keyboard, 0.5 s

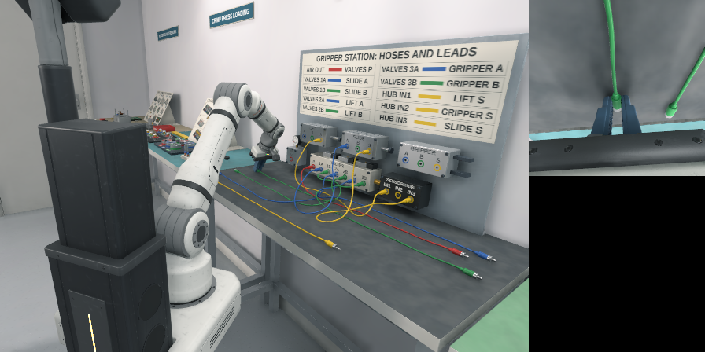R -22 393 1373, -28 87 41, -83 0 -56, 11. Base. Camera 408, 1 30 95, 100 -2 0

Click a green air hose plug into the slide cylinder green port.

> d6 r44 s7 e4 x11
